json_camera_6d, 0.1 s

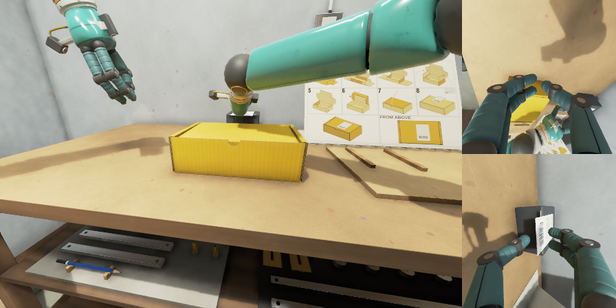R 28 -140 586, 2 7 100, 6 -100 7, 29, tips 0 -23 145, 12 23 147, -12 23 147. L -224 -130 385, 30 84 46, -9 -45 89, 6, tips 0 12 145, 12 -11 146, -12 -11 147. Base. Head 10 20. Camera 159, 0 -94 -34
{"right": {"position": [0.028, -0.140, 0.586], "rotation": [-0.998, -0.059, 0.028, 0.060, -0.996, 0.073], "gripper": 0.029, "thumb": [0.000, -0.023, 0.145], "index": [0.012, 0.023, 0.147], "middle": [-0.012, 0.023, 0.147]}, "left": {"position": [-0.224, -0.130, 0.385], "rotation": [-0.949, 0.308, 0.061, -0.091, -0.455, 0.886], "gripper": 0.006, "thumb": [0.000, 0.012, 0.145], "index": [0.012, -0.011, 0.146], "middle": [-0.012, -0.011, 0.147]}, "base": [0.000, 0.000, 0.000], "head": [0.173, 0.349]}

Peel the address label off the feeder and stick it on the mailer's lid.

{"right": {"position": [0.032, -0.142, 0.606], "rotation": [-0.998, -0.058, 0.027, 0.060, -0.996, 0.073], "gripper": 0.030, "thumb": [0.000, -0.024, 0.145], "index": [0.012, 0.023, 0.146], "middle": [-0.012, 0.023, 0.147]}, "left": {"position": [-0.224, -0.130, 0.385], "rotation": [-0.949, 0.309, 0.062, -0.091, -0.455, 0.886], "gripper": 0.006, "thumb": [0.000, 0.012, 0.146], "index": [0.012, -0.011, 0.146], "middle": [-0.012, -0.011, 0.147]}, "base": [0.000, 0.000, 0.000], "head": [0.172, 0.349]}
